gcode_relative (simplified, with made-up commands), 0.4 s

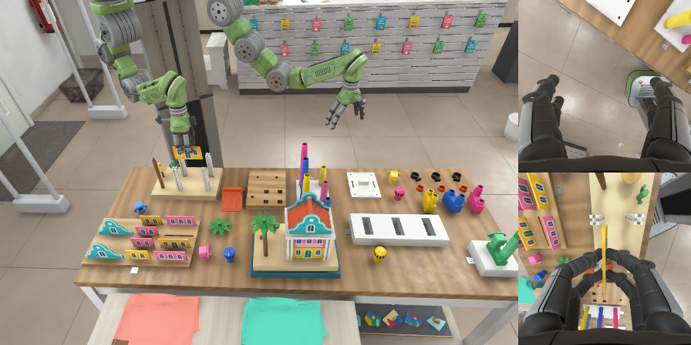R 356 -113 225, 8 -3 -100, -87 49 -8, 0, tips 18 -7 147, 18 7 146, -18 7 146, -18 -7 146. L 463 538 202, 0 0 -100, 0 -100 0, 126, tips 18 74 147, 18 -74 147, -18 -74 147, -18 74 147. Base. Camera 1361 -267 986, -67 30 -68, 44 90 -4

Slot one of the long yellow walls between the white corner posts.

T1 G91 G1 X-46.1 Y27.0 Z-11.2 A0.3 B0.4 C-0.1 S0.0
